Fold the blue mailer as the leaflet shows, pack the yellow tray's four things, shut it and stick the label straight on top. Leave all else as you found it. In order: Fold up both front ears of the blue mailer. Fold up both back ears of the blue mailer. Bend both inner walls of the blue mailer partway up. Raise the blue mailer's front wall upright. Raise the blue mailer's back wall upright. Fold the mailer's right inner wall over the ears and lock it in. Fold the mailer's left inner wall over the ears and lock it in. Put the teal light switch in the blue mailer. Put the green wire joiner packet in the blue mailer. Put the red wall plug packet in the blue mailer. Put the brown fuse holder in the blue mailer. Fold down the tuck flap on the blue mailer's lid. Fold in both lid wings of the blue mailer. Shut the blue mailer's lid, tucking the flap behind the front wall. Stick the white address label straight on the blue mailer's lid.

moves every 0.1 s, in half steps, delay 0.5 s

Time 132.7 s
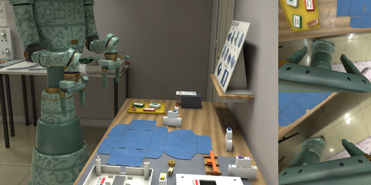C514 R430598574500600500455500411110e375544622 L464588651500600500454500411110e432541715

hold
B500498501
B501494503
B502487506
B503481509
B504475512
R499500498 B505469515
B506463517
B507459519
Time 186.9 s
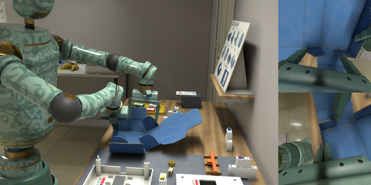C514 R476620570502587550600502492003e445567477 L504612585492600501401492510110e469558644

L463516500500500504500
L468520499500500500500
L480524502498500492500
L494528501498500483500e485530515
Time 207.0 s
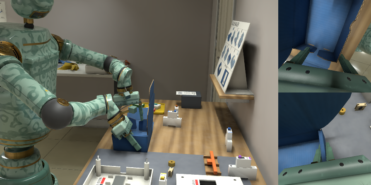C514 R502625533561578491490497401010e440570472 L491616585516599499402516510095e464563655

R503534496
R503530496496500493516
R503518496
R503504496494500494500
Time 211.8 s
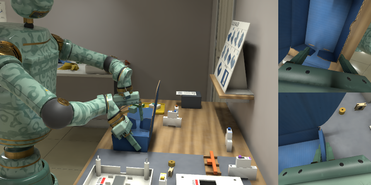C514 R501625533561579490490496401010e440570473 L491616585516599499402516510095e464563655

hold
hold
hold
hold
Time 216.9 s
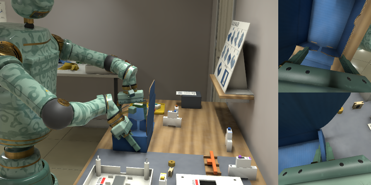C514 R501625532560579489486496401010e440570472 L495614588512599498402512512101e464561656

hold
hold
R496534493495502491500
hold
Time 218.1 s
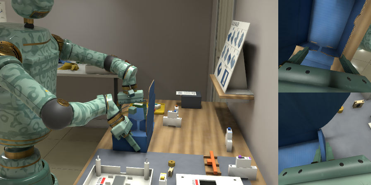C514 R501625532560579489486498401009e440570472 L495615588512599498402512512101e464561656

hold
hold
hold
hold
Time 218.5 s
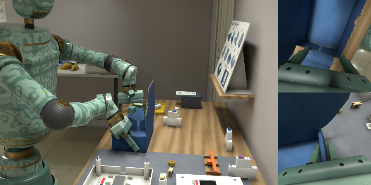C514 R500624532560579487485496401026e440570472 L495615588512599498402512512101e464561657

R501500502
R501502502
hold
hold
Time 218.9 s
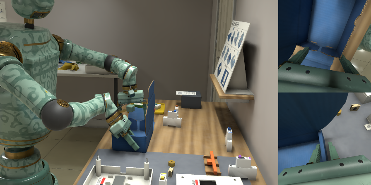C514 R500623532562577487485496401026e440570472 L495615588512599498402512512101e464561657

hold
R501506497488500502496
R500512496479500503500
R501516497485500501500e511500519
R501522497
R503526496
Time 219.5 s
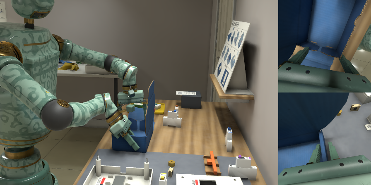C514 R500624532562577487485496401026e440570472 L495615588512599498402512512101e464561657

R504530495
R504530495
hold
hold
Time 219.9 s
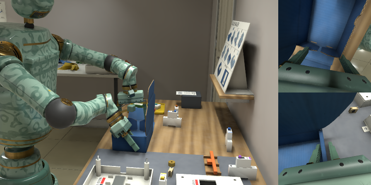C514 R500625531561577480486486402026e442570475 L495615588512599498402512512101e464561656

hold
hold
R506526494496502493500
hold
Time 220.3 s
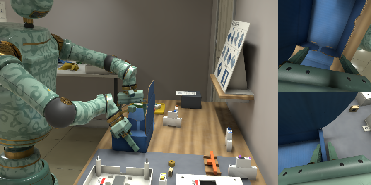C514 R500625531559578481486486402022e442570475 L495615588512599498402512512101e464561656

hold
R508530493
R508534493
R508536493
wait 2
R507530496504502491492 L501510497
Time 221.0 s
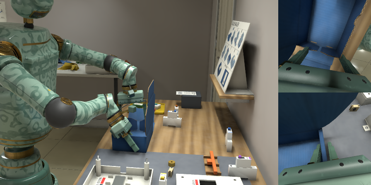C514 R500625531559579481486486402022e442570475 L495615588512599498402512512101e464561656

R509524500509502488500
R507520501511502487493 L499512489
R507516501512502489494 L498510483
R507516501508502489500
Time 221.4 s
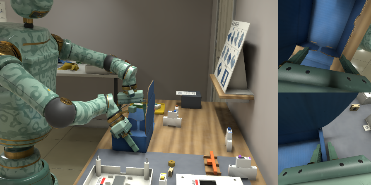C514 R500626531558579481486486402022e442570475 L495615588512599498402512512101e464561656

R506516499501500490496
L502510499
R506516499
hold
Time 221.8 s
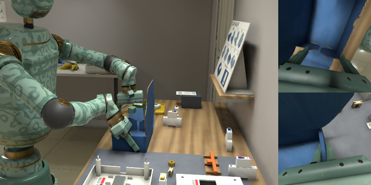C514 R500626532559580488485496401010e441570473 L494615586513599498402513512101e464562656

L502506499500502504509
L502498499
L503482501
L503458501
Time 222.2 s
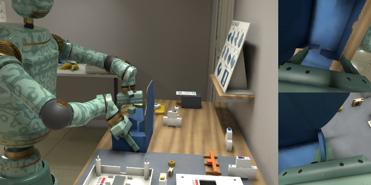C514 R500626532559580489484499401009e440570472 L494615585512599498402513512101e465562654

L503448505498496501486
L503458514495484503500
L504470525489474506477
L506480531485470506500
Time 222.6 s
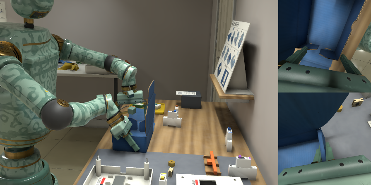C514 R500626532559580489484499401009e440570472 L494614585511599498401511513110e465561654

L507484533484470504482
L507488533484468504500
L507488535485468506483
L509488534485468506500
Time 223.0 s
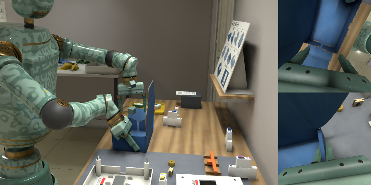C514 R500626533559580490485499401009e440570472 L495604587510599496401510505082e466555657

L510492531486468503486
L512494530485470501500
L514496526486470499496
L516498521486470492500
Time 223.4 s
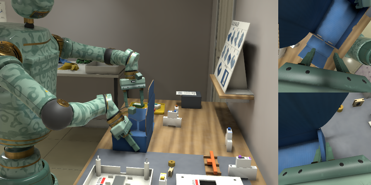C514 R500626533559580490485499401009e440570472 L496600595509599486402506480046e462553667

L518500515488470486496
L517500514489470483500
L517500514489470483497
L519502515489470483500
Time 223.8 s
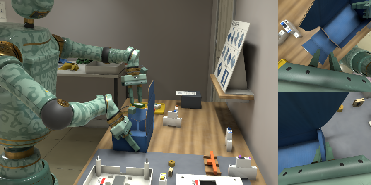C514 R500626533559580490485499401009e440570472 L498598602512597477410501456026e457553676

L521502514489472483496
L519502515489472483500
L520502516489470483496
L520502516489470483500
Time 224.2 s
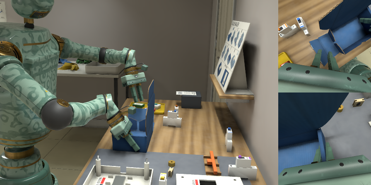C514 R500626533559580490485499401009e440570472 L501598606528592473423504437019e451555682

L520504516489470483500
L518504515489470483500
R503516496497500490500 L517504514487470484496
L516506512489472483500
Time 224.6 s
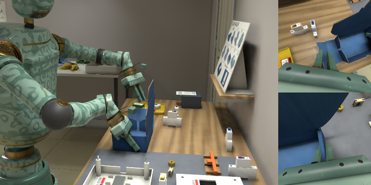C514 R500626533559580490485499401009e440570472 L505598609545585473440507420011e446557686

L517508514490472485495
L514510513490472485500
L513520511491476487500
L509544509
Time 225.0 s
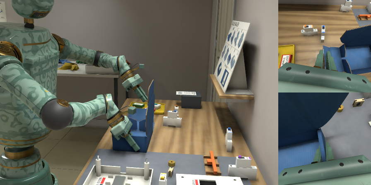C514 R500626533559580490485499401009e440570472 L509599613561576479461505408003e443560688

L506560506
L504556503
L500542500
L499522498
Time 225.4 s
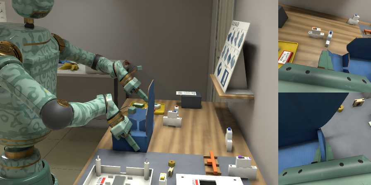C514 R500626533559580490485499401009e440570472 L512601616573567487482501402000e440565688

hold
hold
hold
hold
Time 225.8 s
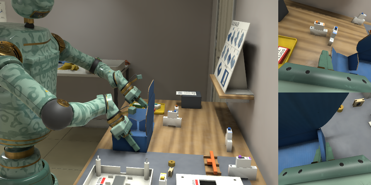C514 R500625533560580490485499401009e440570472 L514612617575565488485500401000e438570686

L502500499
L504500500
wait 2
R503516496
hold
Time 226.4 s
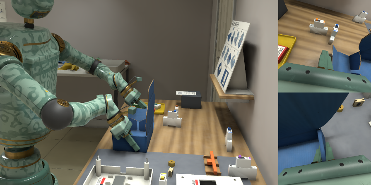C514 R500625533560580490485499401009e440570472 L513614617575565488485500401000e438571686

L501500493500500500510
L501498481498500501500
L501492472492500502532
L500482470481500503500
L497476470471500505521
L497476465466498505500
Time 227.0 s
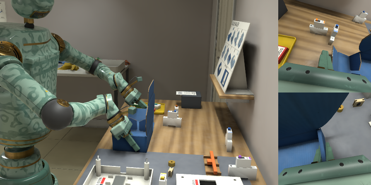C514 R500626533559580490485499401009e440570472 L514614617575565488485500401000e438571686

L495482457464498506508
L494486447464500506500
L491492441464500506500
L492502439464500506500
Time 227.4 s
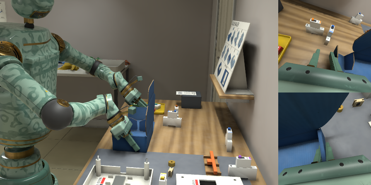C514 R500626532559580490485499401009e440570472 L514611612574565484485493401032e439572684

L491514441464500506500e495528482
L492522443463500504500
L490526444471500505500
L491524450489502501500
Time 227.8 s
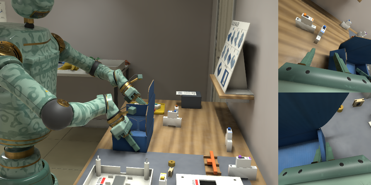C514 R500626533559580490485499401009e440570472 L512607602571562467487466407061e439574684

L494524460509502500493
L496524477525502500500
L500522491534502500493
L500524496538506502500
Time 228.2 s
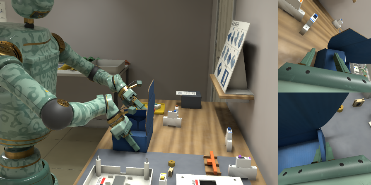C514 R500626533559580490485499401009e440570472 L510609589570553451489441420061e437580679

L500526496538508507493
L501526502539506508500
L502524504539506508495e534486470
L505522509539504508500e534484470
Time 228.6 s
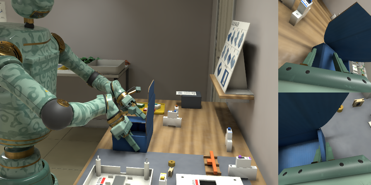C514 R500626532559580490485499401009e440570472 L509614581569555453488444418054e439586672

L504518511538502507500
L503512514539502504500
L504506511534500500500
L503504505520500498500
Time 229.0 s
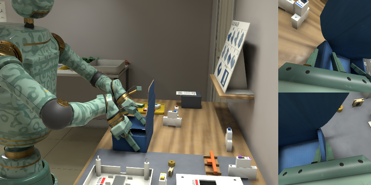C514 R500626532559580490484499401009e440570472 L509618581566568468486469406043e445585666

L502502504506500499462
hold
L504500503
L502498499
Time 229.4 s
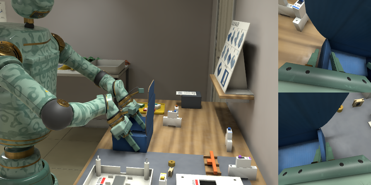C514 R500626532559580490485499401009e440570472 L509622584562577487484496401038e451583659

hold
L501500497504498500500
hold
hold
